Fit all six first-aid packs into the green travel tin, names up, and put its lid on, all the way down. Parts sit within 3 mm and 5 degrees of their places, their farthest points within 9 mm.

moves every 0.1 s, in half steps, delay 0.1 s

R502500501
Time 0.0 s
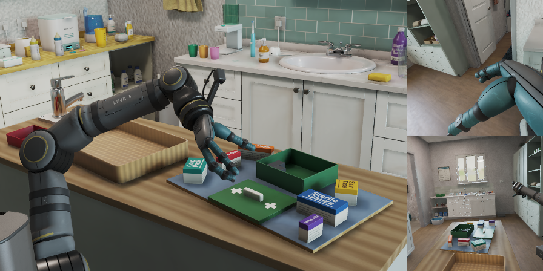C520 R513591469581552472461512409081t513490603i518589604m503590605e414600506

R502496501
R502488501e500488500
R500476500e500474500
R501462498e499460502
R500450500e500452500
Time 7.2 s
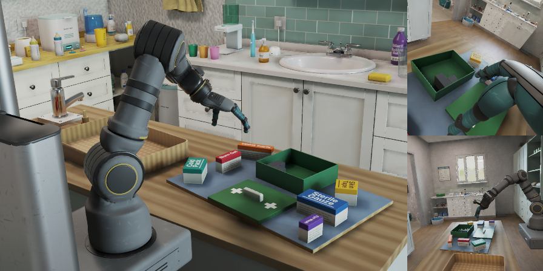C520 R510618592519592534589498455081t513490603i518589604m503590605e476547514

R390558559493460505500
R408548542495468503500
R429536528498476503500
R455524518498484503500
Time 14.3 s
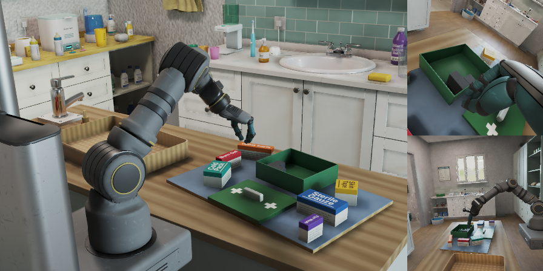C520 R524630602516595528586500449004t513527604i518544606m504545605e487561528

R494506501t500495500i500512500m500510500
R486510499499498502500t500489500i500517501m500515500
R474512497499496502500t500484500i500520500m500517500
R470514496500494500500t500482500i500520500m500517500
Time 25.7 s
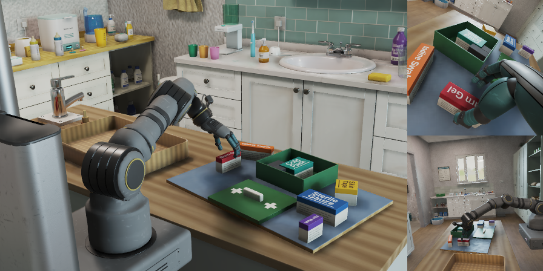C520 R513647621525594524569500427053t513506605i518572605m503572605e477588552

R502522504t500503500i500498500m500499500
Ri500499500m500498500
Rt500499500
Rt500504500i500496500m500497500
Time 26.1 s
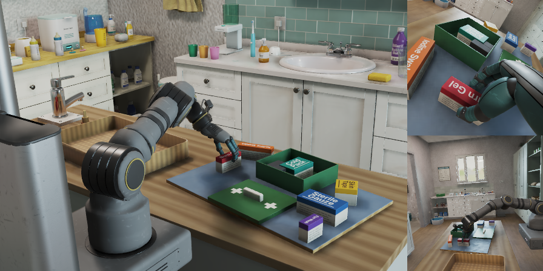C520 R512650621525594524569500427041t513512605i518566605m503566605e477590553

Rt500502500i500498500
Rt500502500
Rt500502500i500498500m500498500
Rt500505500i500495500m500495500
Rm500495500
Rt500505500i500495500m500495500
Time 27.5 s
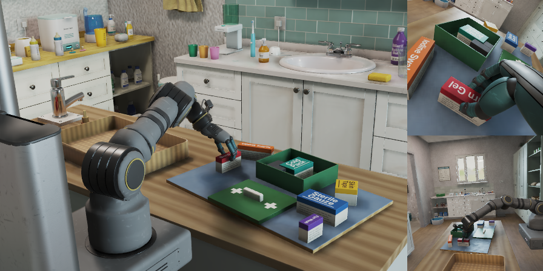C520 R512650621525594524569500427024t513520605i518556605m503557605e477590553

R507434501500494500500
R514416496500488500500
R526420483500476500500
R540440468500464500500e542406424
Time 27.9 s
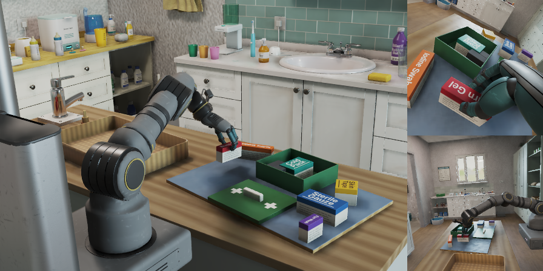C520 R513640621524594525571500430023t513520605i517556605m503557605e478583550

R551464458500458500500
R552478457500454500500
R549490457499456502500
R548496459499456502500
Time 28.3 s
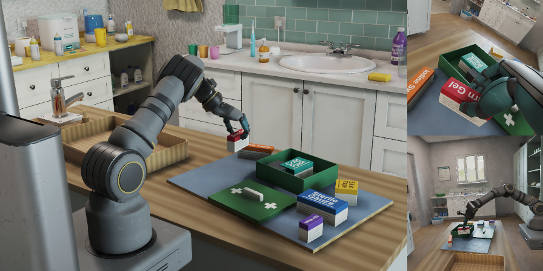C520 R521631614518594530586500449023t513520604i517556605m503557605e485569537

R547500460499456502500
R545502462500454500500
R544502463500454500500
R544502463500456500500e509468428
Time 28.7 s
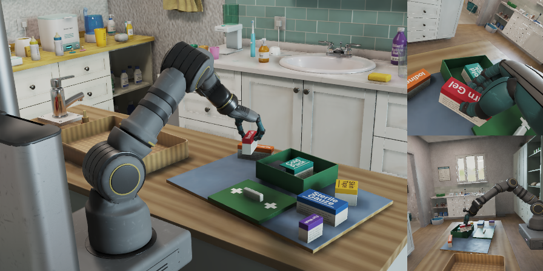C520 R529630607508594534597500476023t513520604i517556605m503557605e489560524

R546502465500456500500t499505499i500496499m500498500
R546502465502456501500
R546502465502456501500
R545504462500456503500
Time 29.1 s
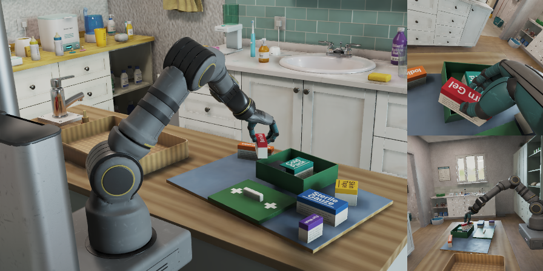C520 R536630600499594535600500504023t512520604i517556605m503557605e491556512

R547504463499456502500
R548504462499456502500
R551504461500456500500
R553506458500454500500e552554414
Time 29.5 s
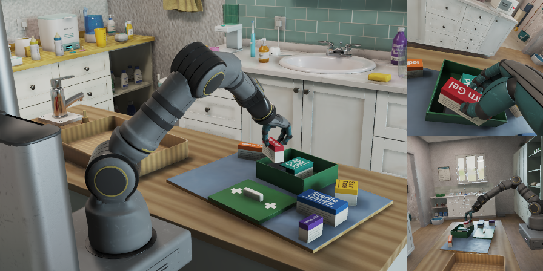C520 R544630592488594533595501532023t512520604i517556605m503557605e497558502

R555510457501456498500e555572411
R556514455503458500500e549580419
R546522465502468501500e533566442
R531526476500478500500e521548463
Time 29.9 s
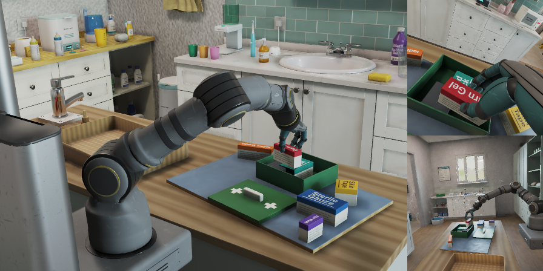C520 R553632584480594529583501556023t512520604i517556605m503557605e507571489

R516522490
hold
R502506501500498500500
hold
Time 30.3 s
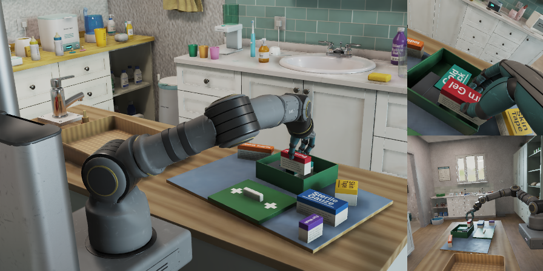C520 R557635581477594527577501564023t512520604i517556605m503557605e510578485

hold
R500502503500502500500t502505499
R500504503503504500500
R502508501
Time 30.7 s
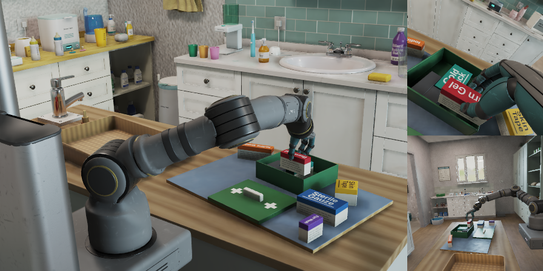C520 R557635581477593527577501564023t512520604i517556605m503557605e511578485

R502514501
R502520501
R502526501
R502532501
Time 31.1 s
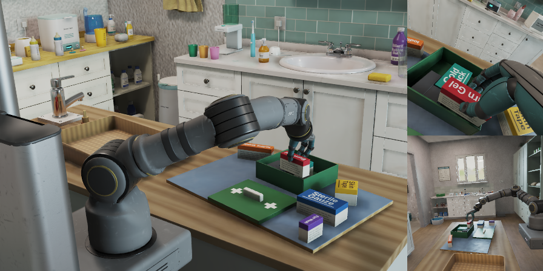C520 R557637581477593529578500563023t513520604i517556605m503556605e510578485

R503534502
R503534502
R502530501t499505499
R502522501
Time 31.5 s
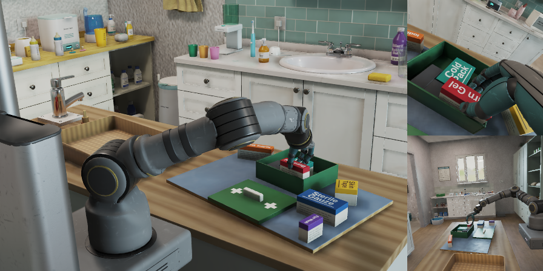C520 R557642581477593528578500563023t513520604i517556605m503556605e511580485

R502516501
hold
hold
hold
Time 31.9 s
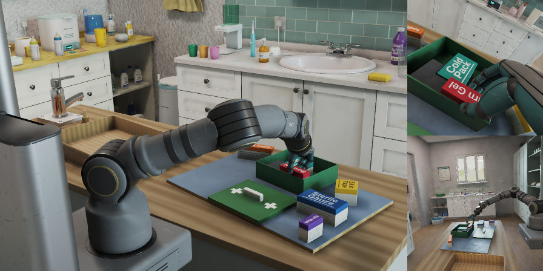C520 R557645580477593528578500563023t512520604i517556605m503556605e512580486

hold
hold
R503502500
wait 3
R502500501t501504500i500497500
Rt500501500i500499500m500499500
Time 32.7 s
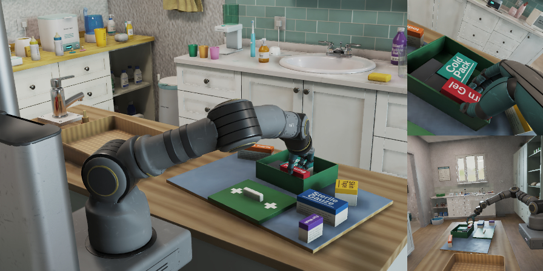C520 R557645580477593528578500563023t512520604i517556605m503556605e512580485

R502500501t500499500i500501500m500501500
R502498501t500499500i500501500m500501500
R504486498t500498500i500502500m500502500
R506474489t500497500i500503500m500503500
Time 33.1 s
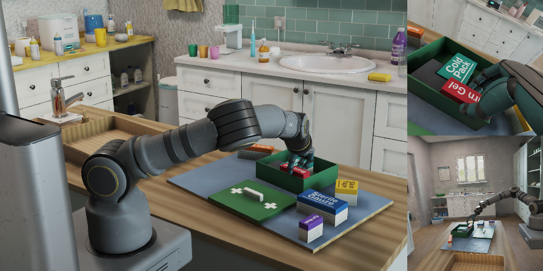C520 R557645580477593528578500563026t512519605i517557606m503558606e511580485

R513468467t500494500i500507500m500507500
R520468442497496500500t501490500i500511500m500511500
R527478417497494500500t501486500i500515500m500515500e482512422
R531488402498492499500t501486500i500515500m500515500
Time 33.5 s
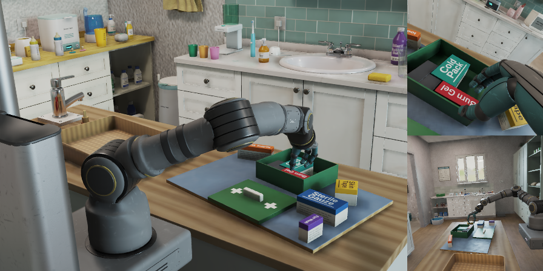C520 R558639574477593528577500563037t512514605i518564606m503564606e510579480

R533498396498492499500
R532506398497492498500m500505499
R530520407496492499500
R526530419497492500500
